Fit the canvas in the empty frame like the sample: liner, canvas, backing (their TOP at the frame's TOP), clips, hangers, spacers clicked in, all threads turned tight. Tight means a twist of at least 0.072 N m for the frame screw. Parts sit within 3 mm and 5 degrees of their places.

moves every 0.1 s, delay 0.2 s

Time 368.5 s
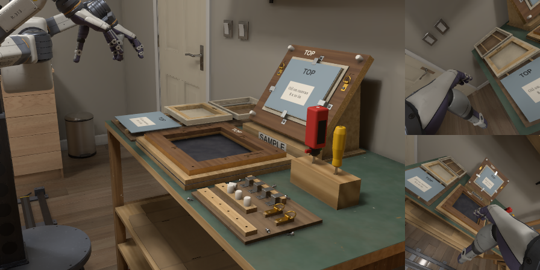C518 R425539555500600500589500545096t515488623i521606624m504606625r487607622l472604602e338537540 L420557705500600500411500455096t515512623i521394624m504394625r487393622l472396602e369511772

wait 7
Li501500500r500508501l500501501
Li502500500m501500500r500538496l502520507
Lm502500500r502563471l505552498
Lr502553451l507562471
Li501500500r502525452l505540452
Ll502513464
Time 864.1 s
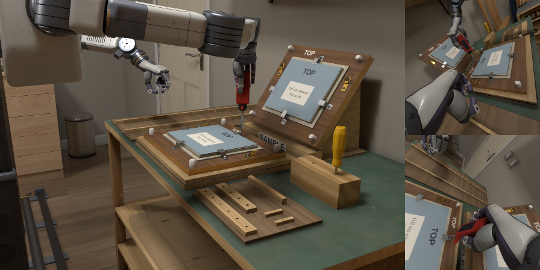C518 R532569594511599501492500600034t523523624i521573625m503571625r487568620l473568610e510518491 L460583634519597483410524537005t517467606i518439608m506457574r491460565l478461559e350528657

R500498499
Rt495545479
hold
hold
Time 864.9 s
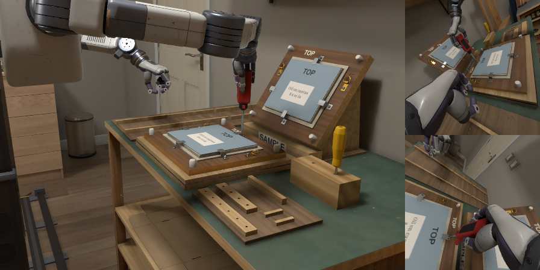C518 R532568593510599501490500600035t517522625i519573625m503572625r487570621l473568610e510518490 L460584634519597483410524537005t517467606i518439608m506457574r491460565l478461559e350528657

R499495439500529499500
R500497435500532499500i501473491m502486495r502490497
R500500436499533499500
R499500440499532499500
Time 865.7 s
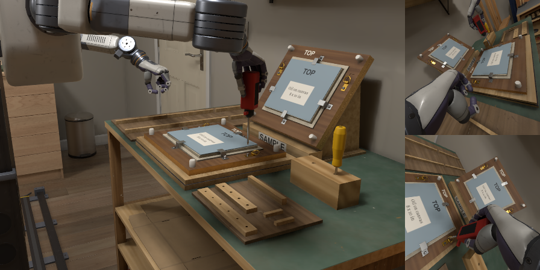C518 R532564552511599493556500583035t512521624i520571625m505572625r488573621l473568610e507512452 L460583634519597483410524537005t517467606i518439608m506457574r491460565l478461559e351528657

R500507500
Rr500491498
hold
hold
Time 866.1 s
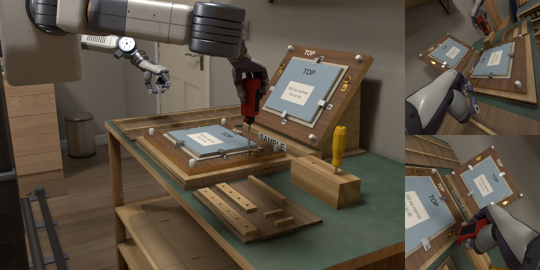C518 R532567548511599491562500578035t512521624i522571625m504572625r488573621l473568610e506514450 L461584634519597483410524537005t517467606i518439608m506457574r491460565l478461559e351528657

R500499500t504546480
hold
Rt505547480
hold
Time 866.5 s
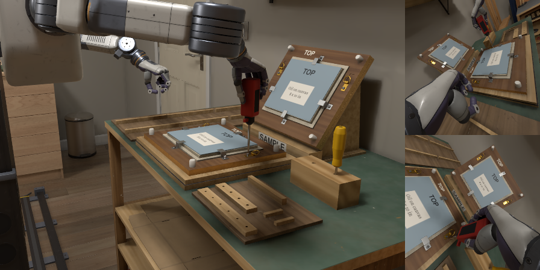C518 R532567548511599491562500579035t512521624i522571625m504572625r488573621l473568610e506514450 L460583634519597483410524537005t517467606i518439608m506457574r491460565l478461559e351528657

hold
R498500502501500499500
R497502503503500499500t505547479
hold
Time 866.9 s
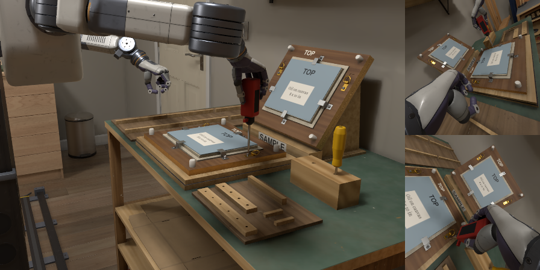C518 R532567548511599491562500579035t513521624i522571625m504572625r488573621l473568610e506514450 L460583634519597483410524537005t517467606i518439608m506457574r491460565l478461559e351528657

hold
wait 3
R500500501
R500502501499499500500t506547479
R500503501
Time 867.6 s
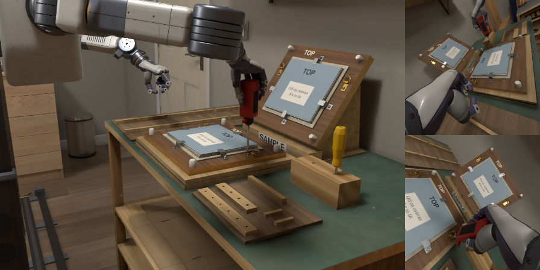C518 R531568549511599494562498579035t514521624i522571625m504572625r488573621l473568610e506515449 L460583634519597483410524537005t517467606i518439608m506457574r491460565l478461559e351528657

R500502501
hold
hold
hold
